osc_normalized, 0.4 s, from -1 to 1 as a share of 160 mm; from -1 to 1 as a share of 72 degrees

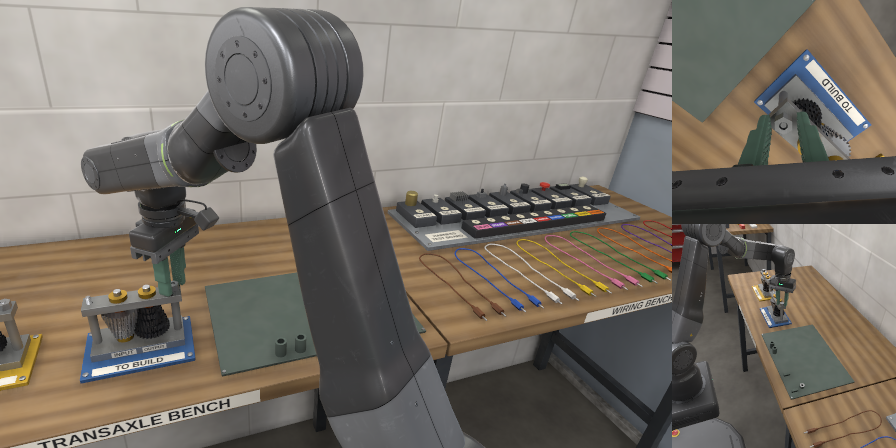R 549 209 114, 0 0 -100, -76 66 0, 26. Base. Camera -138 215 564, 82 -36 -45, -38 -92 6

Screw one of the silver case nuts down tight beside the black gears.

[0.000, 0.002, 0.001, -0.001, 0.001, 0.677, 0.53, 0.000, 0.000, 0.000]
